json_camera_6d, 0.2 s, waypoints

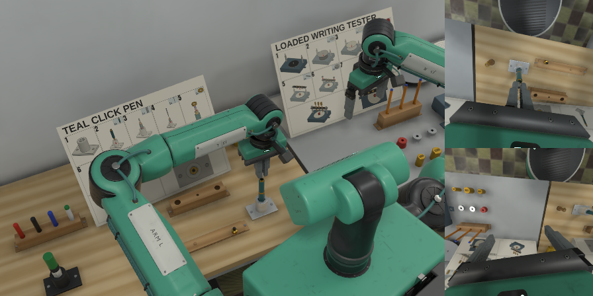R 373 -117 1380, 5 67 74, -79 48 -38, 110. L 101 61 1355, 4 67 74, -92 32 -24, 6. Camera 2035, -5 -67 -74
{"right": {"position": [0.373, -0.117, 1.380], "rotation": [0.612, 0.565, -0.554, -0.789, 0.482, -0.381], "gripper": 0.110}, "left": {"position": [0.101, 0.061, 1.355], "rotation": [0.397, 0.670, -0.627, -0.917, 0.320, -0.239], "gripper": 0.006}}

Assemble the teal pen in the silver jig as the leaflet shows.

{"right": {"position": [0.373, -0.117, 1.380], "rotation": [0.612, 0.565, -0.553, -0.789, 0.483, -0.380], "gripper": 0.110}, "left": {"position": [0.100, 0.065, 1.358], "rotation": [0.397, 0.667, -0.630, -0.917, 0.324, -0.234], "gripper": 0.007}}
